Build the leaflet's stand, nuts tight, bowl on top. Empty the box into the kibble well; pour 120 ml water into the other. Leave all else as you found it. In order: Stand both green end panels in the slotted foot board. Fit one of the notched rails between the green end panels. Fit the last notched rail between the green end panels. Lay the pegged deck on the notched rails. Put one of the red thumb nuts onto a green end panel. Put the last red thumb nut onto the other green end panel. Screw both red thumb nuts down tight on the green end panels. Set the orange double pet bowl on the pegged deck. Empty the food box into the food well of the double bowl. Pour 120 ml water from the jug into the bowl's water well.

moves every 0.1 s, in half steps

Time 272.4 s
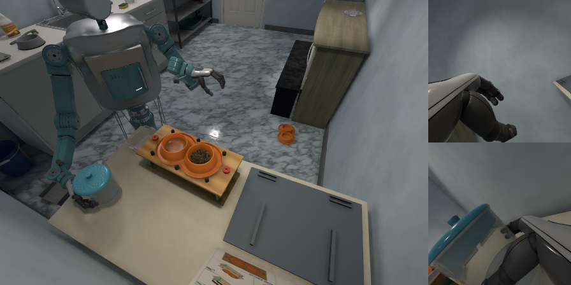C549 R376679340599500514514500401096t514483621i522611622m504609624e312664425 L499638446556577470419559499052t515487624i521420625m504420625e462667513

R498500500t500499500i499500500m500501500
R498500498t501499499i499500500m500501500
R496500498t501499499i499500500m500501499
R492500499t501500499i500501499m500502498
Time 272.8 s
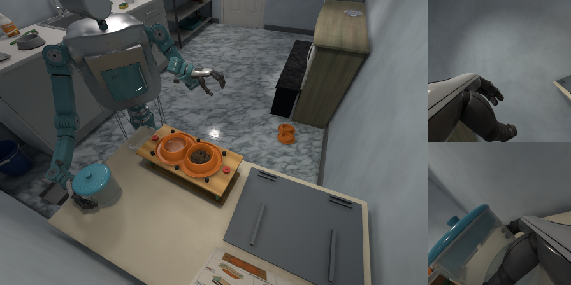C549 R376679340599500514514500401096t515480620i521613621m504611624e312664425 L499638446556577470419559499052t515487624i521420625m504420625e462667513

R470498497t500496497i500504496m500505496
R443494493t500492495i500509493m500510493
R419490490t500489493i500512491m500512491
R406484487t497493495i500508494
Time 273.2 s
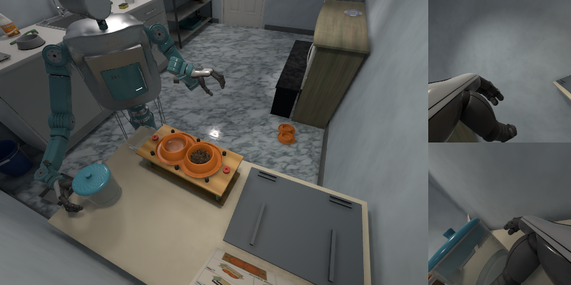C549 R362678338599500514514500401096t515471614i521623613m503622615e306663425 L499638446556577470419559499052t515487624i521420625m504420625e462667513

R406466487t500496496
R415448488
R431428490
R449418493t501500500
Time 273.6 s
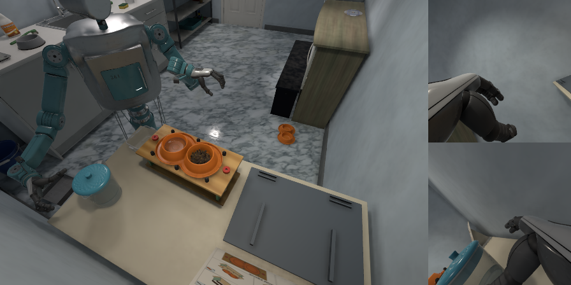C549 R345665335599501514514500401096t515468611i521624612m503625613e295660424 L499638446556577470419559499052t515487624i521420625m504420625e462667513

R463426493
R473444494m501500500
R486468497
hold
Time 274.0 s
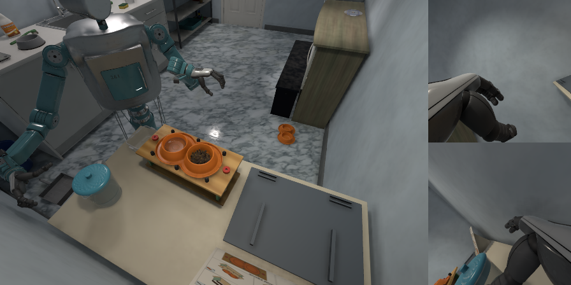C549 R341655335599500514514501401096t515469611i521624612m504625613e289657424 L499638446556577470419559499052t515487624i521420625m504420625e462667513

hold
hold
hold
hold
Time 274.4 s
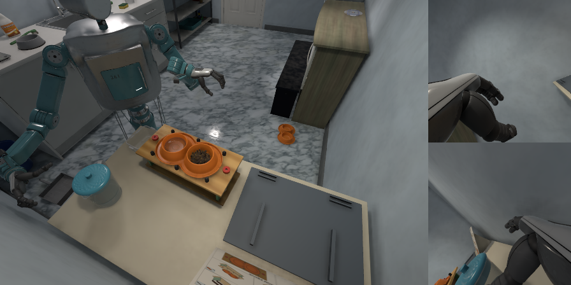C549 R341655335599500514514500401096t515469611i521624612m504625613e289657424 L499638446556577470419559499052t515487624i521420625m504420625e462667513

hold
hold
hold
hold
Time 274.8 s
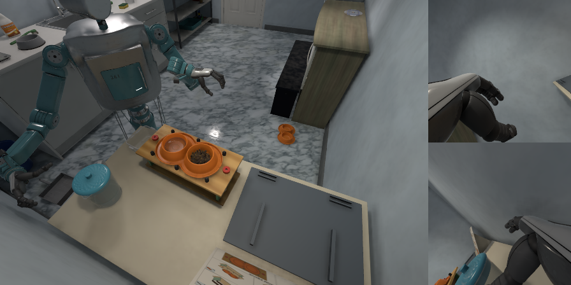C549 R341655335599500514514500401096t515469611i521624612m504625613e289657424 L499638446556577470419559499052t515487624i521420625m504420625e462667513

hold
hold
hold
hold
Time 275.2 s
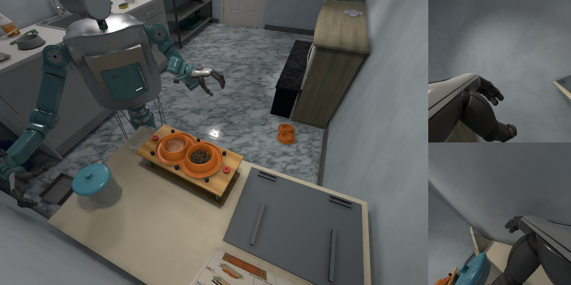C549 R341655335599500514514500401096t515469611i521624612m504625613e289657424 L499638446556577470419559499052t515487624i521420625m504420625e462667513

hold
hold
hold
hold
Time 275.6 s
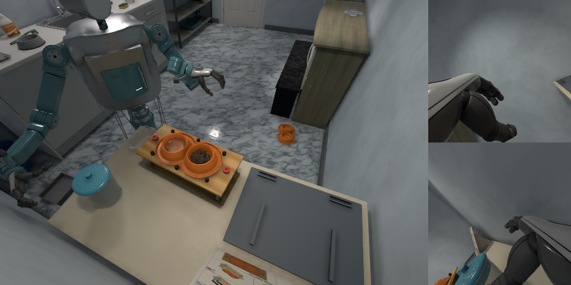C549 R341655335599500514514500401096t515469611i521624612m504625613e289657424 L499638446556577470419559499052t515487624i521420625m504420625e462667513

done
